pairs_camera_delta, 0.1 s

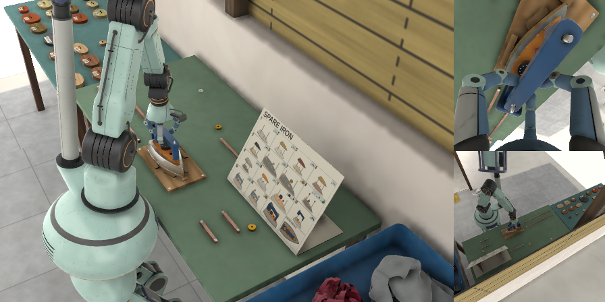R -222 -48 1867, 0 76 65, -85 34 -40, 29, tips 0 -26 132, 17 12 131, -17 12 131. Base. Camera 1246, 0 -78 -63

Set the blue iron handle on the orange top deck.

rotation rx=+0.0 ry=+0.0 rz=-0.1 grip=-2 thumb thumb_x=+0 thumb_y=+0 thumb_z=+0 index index_x=+0 index_y=+0 index_z=-1 middle middle_x=+0 middle_y=+0 middle_z=+0 | base forward=+0 left=+0 turn_left=+0.0
